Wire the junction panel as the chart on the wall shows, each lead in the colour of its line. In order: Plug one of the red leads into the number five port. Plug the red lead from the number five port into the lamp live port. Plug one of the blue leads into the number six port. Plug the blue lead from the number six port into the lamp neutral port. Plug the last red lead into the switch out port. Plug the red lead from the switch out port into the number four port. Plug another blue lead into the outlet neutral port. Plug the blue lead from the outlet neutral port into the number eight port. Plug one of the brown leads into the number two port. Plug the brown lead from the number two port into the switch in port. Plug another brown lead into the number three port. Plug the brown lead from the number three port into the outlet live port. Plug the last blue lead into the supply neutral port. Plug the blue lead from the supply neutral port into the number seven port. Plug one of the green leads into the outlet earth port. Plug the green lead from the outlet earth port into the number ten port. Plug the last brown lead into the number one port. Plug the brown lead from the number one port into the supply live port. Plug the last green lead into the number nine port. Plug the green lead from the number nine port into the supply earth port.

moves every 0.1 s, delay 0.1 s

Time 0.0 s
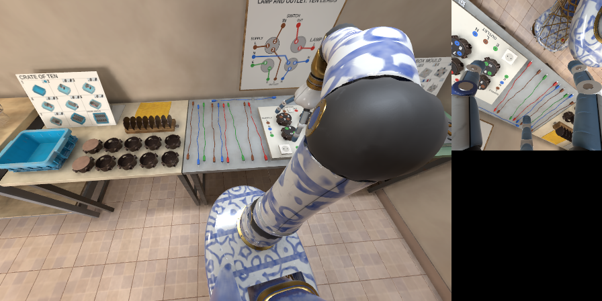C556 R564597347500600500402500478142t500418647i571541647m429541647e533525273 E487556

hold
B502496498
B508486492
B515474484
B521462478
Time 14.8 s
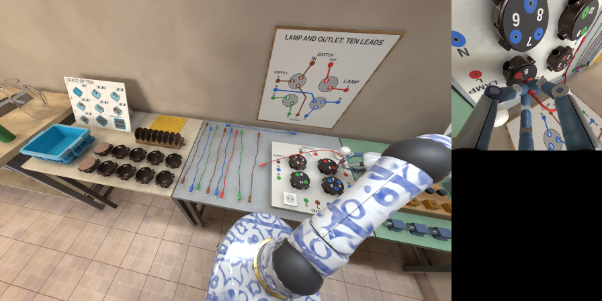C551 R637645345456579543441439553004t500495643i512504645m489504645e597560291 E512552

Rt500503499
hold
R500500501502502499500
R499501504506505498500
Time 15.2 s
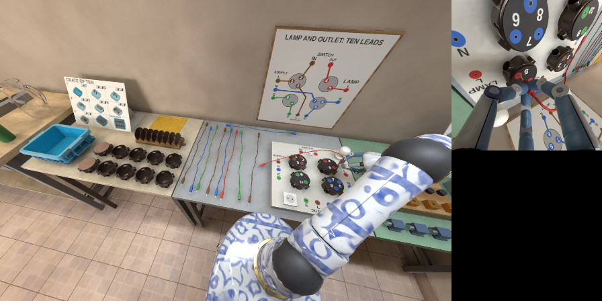C552 R637645345456579543441439553004t500494643i512504645m489504645e597560291 E512552

R499502504507505498500
R500503502t500502499i471495480
R500504501
R500504501m528494481
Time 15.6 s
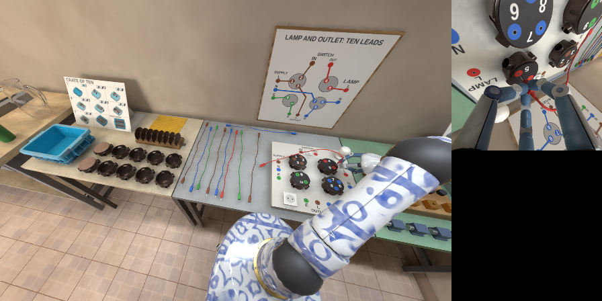C551 R637646347460576551443436551004t500494643i512504645m489504645e596558289 E512552

R500505500
R500506500
R499507500i470495480
R499508500
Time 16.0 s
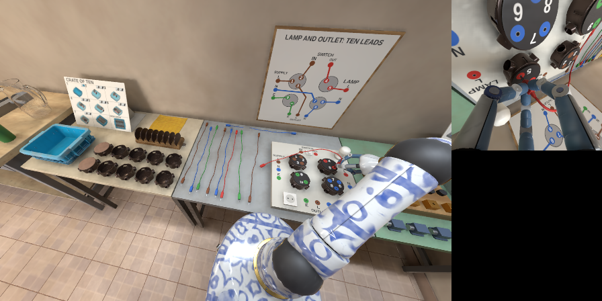C551 R637649347460576550443436551004t500494643i512504645m489504645e596559290 E512552

R500510500t500501500
R499512501
R499511501
R499510501
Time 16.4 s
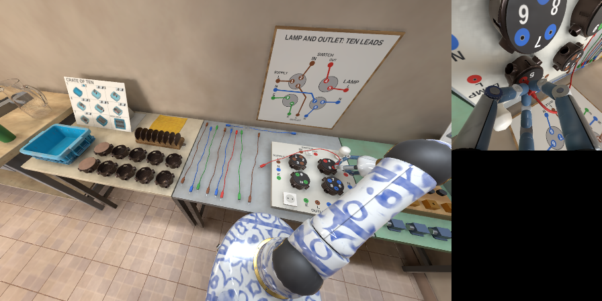C551 R637651347460576551443436551004t500495642i511506645m489506645e598560290 E512552

R499509501t500499501
hold
hold
Ri485495491m515495492
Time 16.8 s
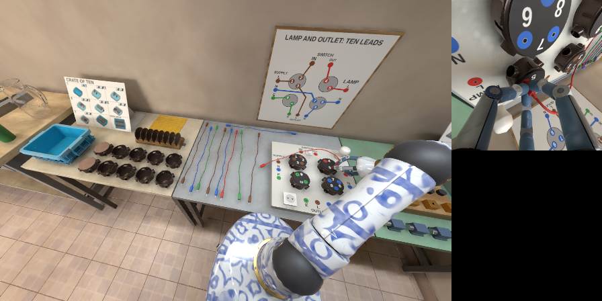C551 R637653347460576551443436551004t500495642i511506645m489506645e598561290 E512552

R499504501t500501500i499500500m501500500
R499503501t500499500i501500500m499500500
R498502502t500498500i501501500m499501500
R498500502t500496501i501501500m499501500
R499499501t500496501i501502500m499502500
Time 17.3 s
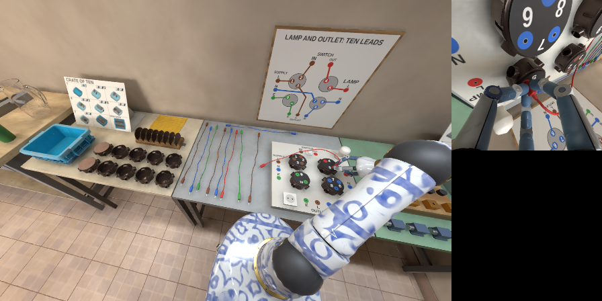C551 R637653347460576551443436551008t500495642i513507645m486506645e598561290 E512552

R500497499t500495501i502502500m498502500
R503494497t500495501i502502500
R507487493t500497500i501501500
R511479490t500495501
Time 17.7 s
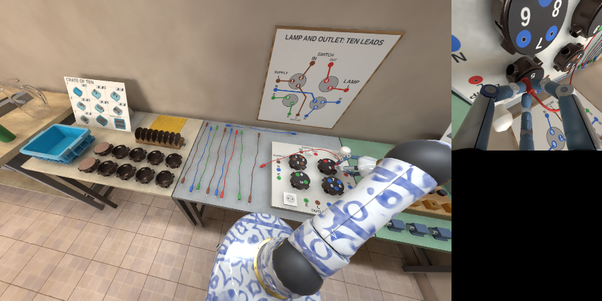C552 R638651346460576550443436551015t500489643i515509645m484508645e598560290 E512552

R511468490t500494503i501500501m499501501
R506461492499501501500t500494503i501501501
R490462497492508505500t500495502i501501501m499501501
R474467503484515509500t500497501
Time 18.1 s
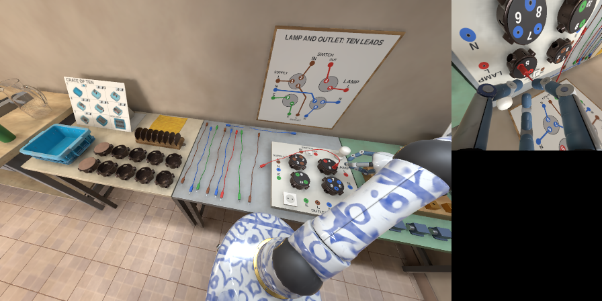C551 R641637342460577550445437554021t500483646i516509646m483509646e596556286 E512552

R461481510478521511500i501500500e463479513
R454496514474525512500i501500500
R452505516473527511500
R453508516473528509500
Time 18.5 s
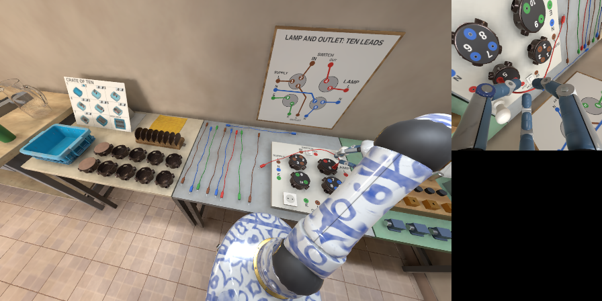C552 R624631346461585535477454586023t500481646i517510646m483509646e582548290 E512552

R454511515473529508500
R455512515473529506500
R454514515473530505500
R455514515474530503500
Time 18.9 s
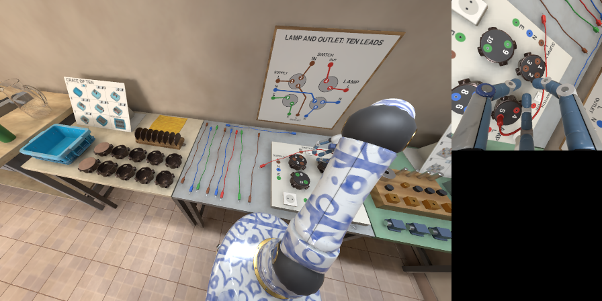C552 R604636352463591516521492597023t500481646i517510646m483509646e568546297 E512552

R455515515474530501500e469510523
R455515515474531499500e468513525
R455515515475531497500e469516523
R456515515475531496500e471519523
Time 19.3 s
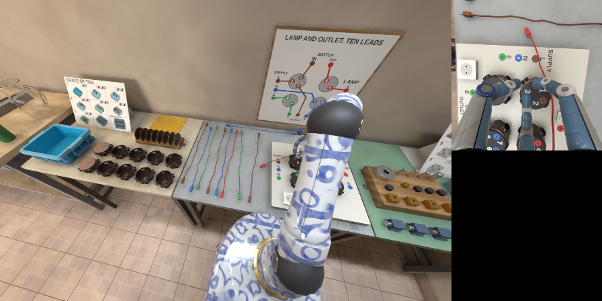C552 R584643358465594496562527574023t500481646i517510646m483509646e556549307 E512552

R456516515476530494500e471522523
R457517515477529493500e473524522
R460519513481523494500e477524519
R467520511488515496500e482521514
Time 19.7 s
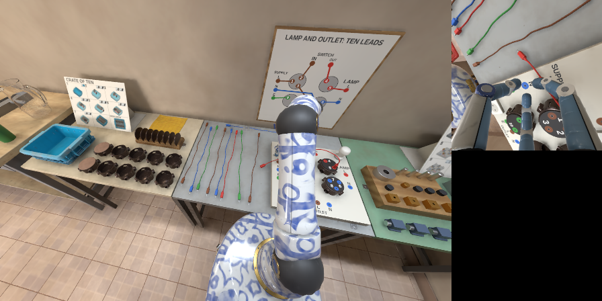C552 R565650364467592477588539529023t500481646i517510646m483509646e543559317 E512552

R479519507494508498500
R490516503
R496510501
R499505500501500500500
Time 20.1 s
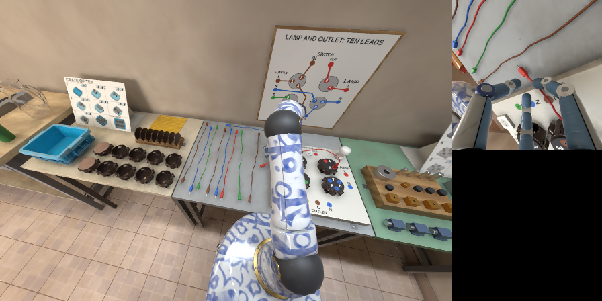C552 R557658366467590472591538516023t500481646i517510646m483509646e538566322 E512552

hold
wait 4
R501499500
hold
hold
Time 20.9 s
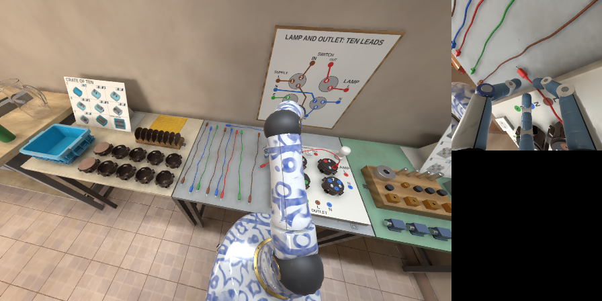C552 R557658366467590473591538516023t500481646i517510646m483509646e538566322 E512552

hold
R487510492500501501500
R476520485500502502500
R480521486
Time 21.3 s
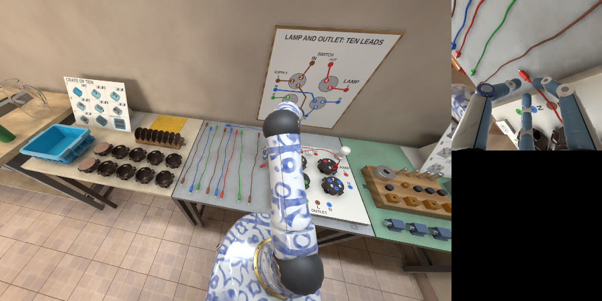C552 R554661364466590473591539515023t500481646i517510646m483509646e536565322 E512552

R492518492
R498514496
R500509498
hold
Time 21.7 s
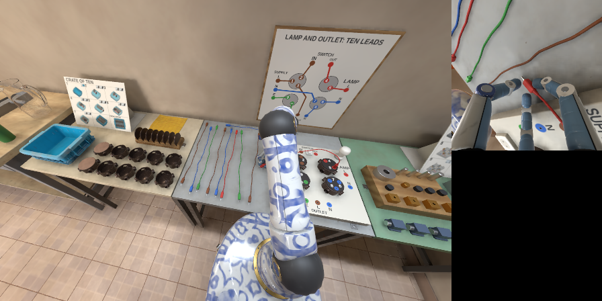C552 R550669361465590473591540515023t500481646i517510646m483509646e534566322 E512552

hold
hold
R500501500500500502500t500504500i496498500m504498500
R501501500499500503500
R502501500t500504500i496498500
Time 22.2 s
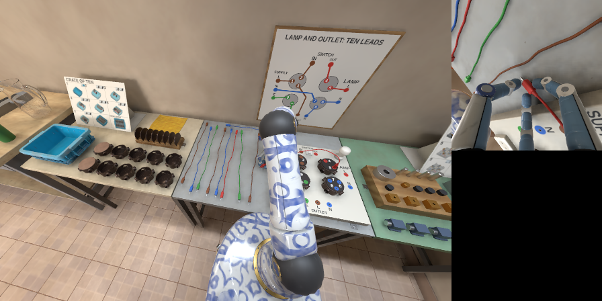C551 R550669361464589473590540515022t500481646i517509647m484509646e535567322 E512552

R501501500t500504500i496498500m504498500
Rt500504500i499500500m502499500
Rt500504500m500501500
Rt500504498i492496496m508496496
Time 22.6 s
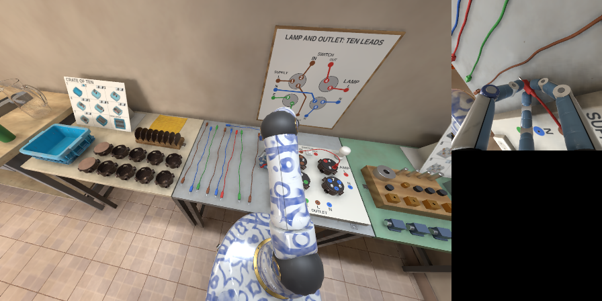C551 R551670361463589472590542514013t500487646i514507647m487507647e536567323 E512552

Rt500511493i481490489m518490489
R500499500t500518487i472484479m527484479
R500498500t500518488i471485477m529486478
R500497499t500515490
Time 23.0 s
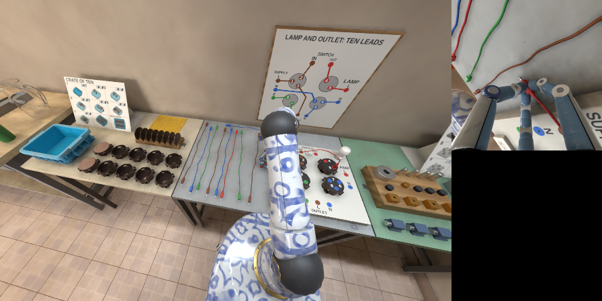C552 R550670361463589472590542514006t500493643i512505646m488504645e536567323 E512552

R500495499t500514491m528489479
R500492500i471487478
R500487500t500514492m529489479
R501477500501500500500
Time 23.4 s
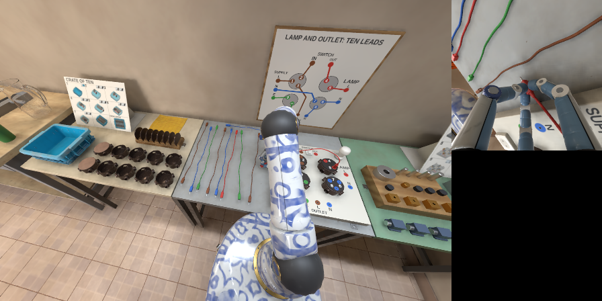C552 R550667361463589473590542514004t500494642i511504645m489503645e536566322 E512552

R504466499503498499500
R513459496508495496500e495470477
R524458494513491493500e496465470
R539464491515489491500t500513492m530490479e503467469
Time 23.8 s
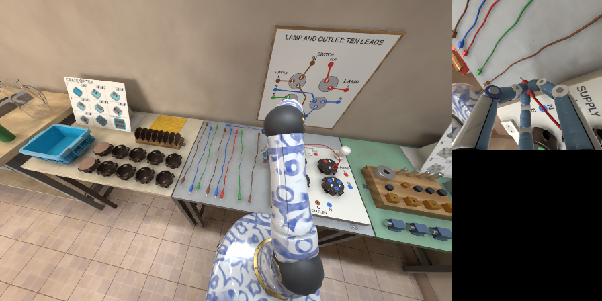C552 R553654360466591477590538520004t500494643i511505645m489504645e535557315 E512552

R551470489516488490500e510471470
R555475488515487490500e512475472
R556477487515487488500t500512492i470487477m530490478
R557478487515487487500
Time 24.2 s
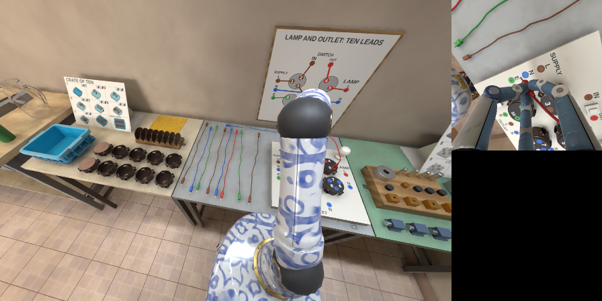C551 R573641357482598496589518543004t500494643i511505645m489504645e538544302 E512552

R557479487514487487500
R558479488513487486500
R558480488513488485500
R558483488512488485500t500511493i469487476m531490478
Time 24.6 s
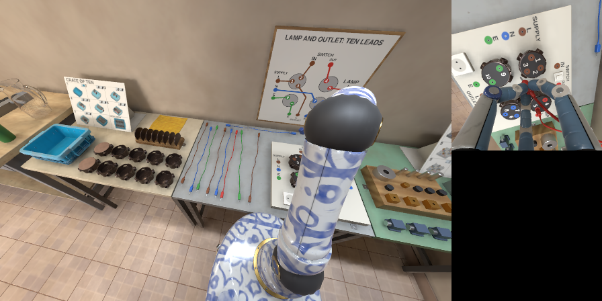C552 R599632352500599516579491560004t500494642i511505645m489504645e545536291 E512552

R559486487512488484500
R560491487512488483500
R560495487511488482500e521500492
R560504488510489482500e526503497
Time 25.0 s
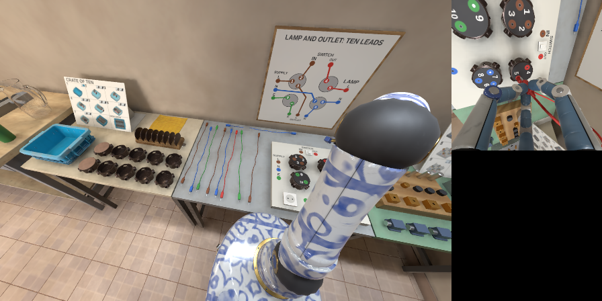C551 R624625347517592535562463569004t500494642i511505645m489504645e553533283 E512552

R556516489510490482500t500510494i468487475m531491477e533506498
R545533490508492485500
R530547493505495489500
R517552496503498494500
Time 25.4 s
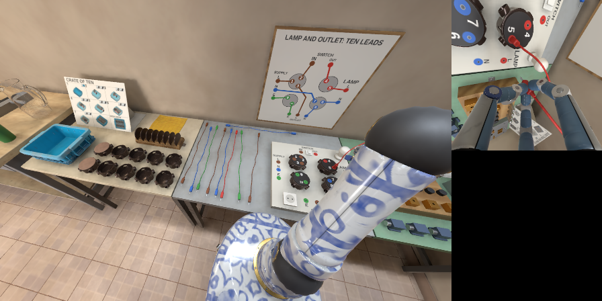C551 R648632343531580550540441570004t500494642i511505645m489504645e566536283 E512552

R508548497501499498500
R503536498t500509495i468487474m532491476
R500523500
R500513500
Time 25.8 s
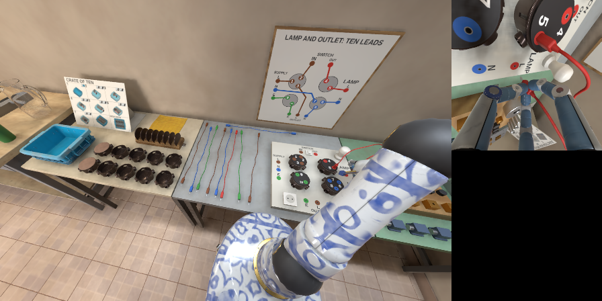C552 R653651341534578553535437570004t500494643i511505645m489504645e580544285 E512552

R500505501
hold
hold
hold
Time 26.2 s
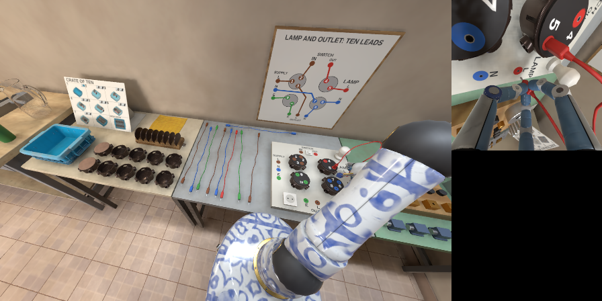C552 R653655342534577553535437569004t500494643i511504645m489504645e581545287 E512552

Rt500508495i467487473m533491475
hold
hold
Rt500508496i467488474m532492476
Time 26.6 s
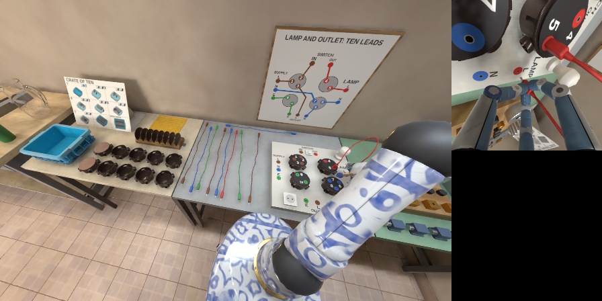C551 R653655342534577553535437569004t500494643i511504645m489504645e581545287 E512552

hold
hold
Rt500507496m533492476
Ri467488473
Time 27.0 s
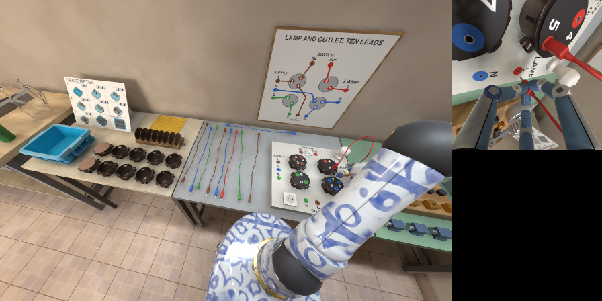C552 R653655342534578553535437569004t500493643i511505645m489504645e581545287 E512552

hold
hold
Rt500507497i467488474
hold
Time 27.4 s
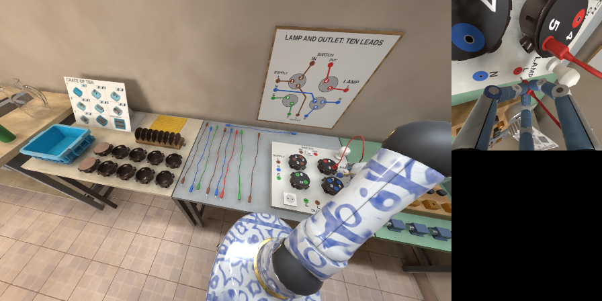C552 R653655342534578553535437569004t500493643i511504645m489504645e581545287 E512552

hold
Ri467488473
Rt500506497
Rt500517489i471485478m528486479
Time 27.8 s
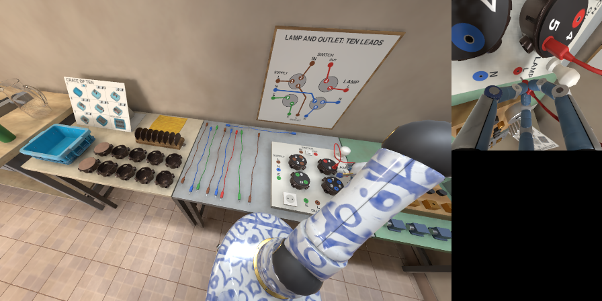C552 R653655342534578553535437569005t500493643i511504645m489504645e581545287 E512552

hold
hold
hold
hold
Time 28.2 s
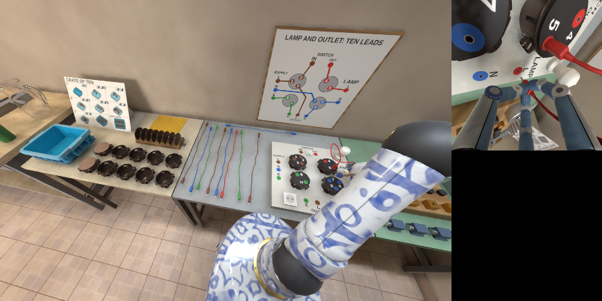C552 R653655342534578553535437569004t500494643i511504645m489504645e581545287 E512552

hold
R501504502498498504500
R502508503497496508500
R503509502497497507500
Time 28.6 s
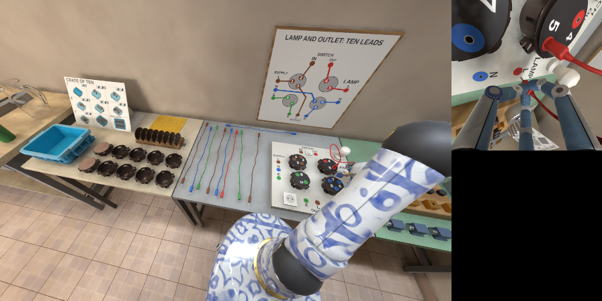C551 R653655342532579553535438570004t500494643i511504645m489504645e582546287 E512552

R501506500
R500505500
R500506499
R500508500
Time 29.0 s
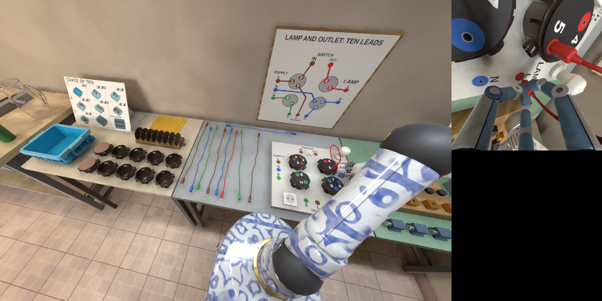C551 R653658343525582551537443573004t500494643i511504645m489504645e585549289 E512552

R500510501
R500511501
R501511501
R501511502
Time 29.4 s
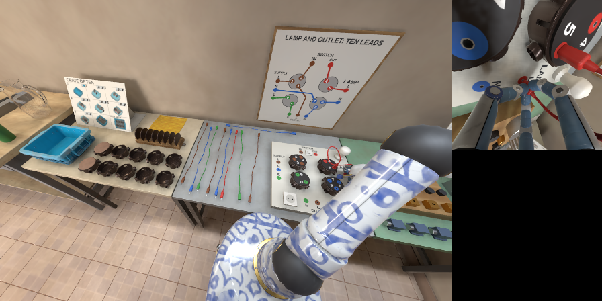C551 R654661343526582552537442573003t500495642i511505645m489504645e587550289 E512552

R501511502
hold
hold
hold
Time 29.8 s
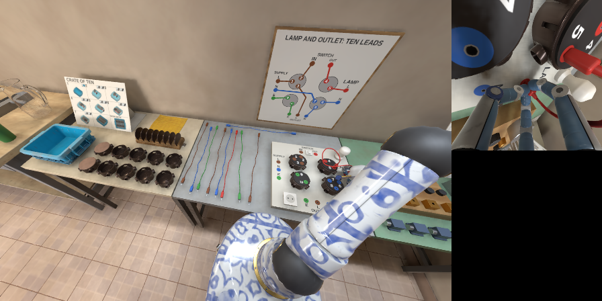C551 R654663343526582552537442573002t500497641i511504645m489504645e588551290 E512552

hold
Rt500512492
R501505503t500509494i474487482m525488483
R501504503t500498500i487494492m513495493
R501503503t500487504i501503499m498503500
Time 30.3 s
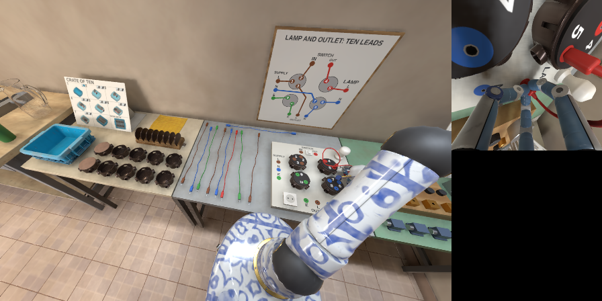C551 R654663343526582552537442573002t500497641i512504645m489504645e588551290 E512552

R501502502t500484505i505506501m494506502
Rt500484506i506507502m493507502
R500499501t500492503i505506502m494507502
R499497499t500492503i503502501m498502501
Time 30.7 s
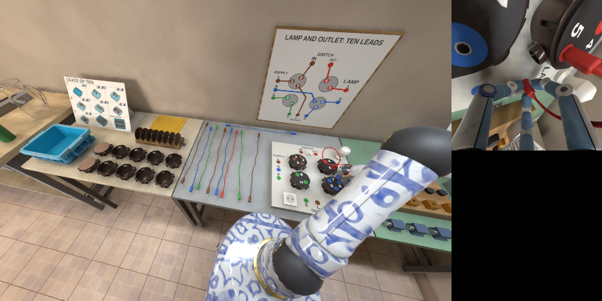C551 R654663343526582552537442573019t500485645i516509646m483509646e587551290 E512552

R498495496i501500500
R495488491t500493502i499499500m501499500
R493479486
R491468484t500501500
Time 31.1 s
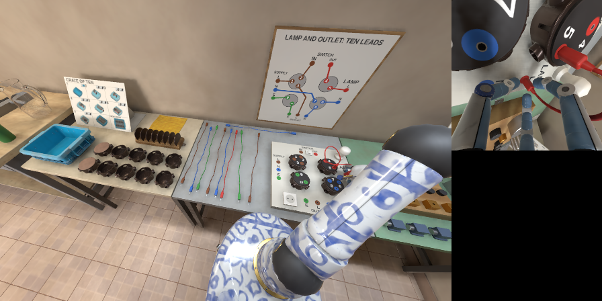C552 R652659340526582552537442573027t500477647i518510647m482511647e585549288 E512552

R487461483t500503499
R474462478495499501500
R460469472489498503500
R450483471485498504500t500501500
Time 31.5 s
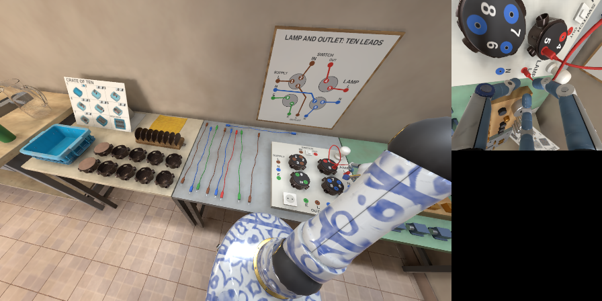C551 R643644331525584548536446576025t500479647i517510647m482510647e574538280 E512552

R445497472483498505500
R441504478483498505500
R438506485483498505500
R436507494482498506500
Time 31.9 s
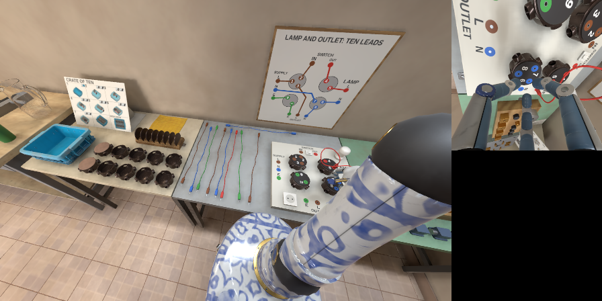C551 R619642320519594528536467587024t500480647i517510647m482510647e556530272 E512552

R436508502482498506500
R436508508482497506500
R435507511482497506500
R436507512483498506500e480506522
